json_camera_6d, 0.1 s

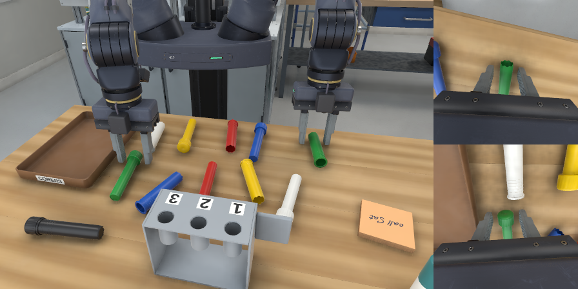R -169 25 615, 1 85 53, 99 5 -11, 46. L 215 -14 657, 1 88 47, 99 5 -10, 42. Camera 389, -2 -82 -58
{"right": {"position": [-0.169, 0.025, 0.615], "rotation": [0.122, -0.527, 0.841, 0.992, 0.054, -0.110], "gripper": 0.046}, "left": {"position": [0.215, -0.014, 0.657], "rotation": [0.108, -0.471, 0.875, 0.994, 0.046, -0.098], "gripper": 0.042}}

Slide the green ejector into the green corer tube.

{"right": {"position": [-0.169, 0.026, 0.615], "rotation": [0.122, -0.526, 0.842, 0.992, 0.054, -0.110], "gripper": 0.006}, "left": {"position": [0.215, -0.014, 0.657], "rotation": [0.107, -0.471, 0.876, 0.994, 0.045, -0.097], "gripper": 0.002}}
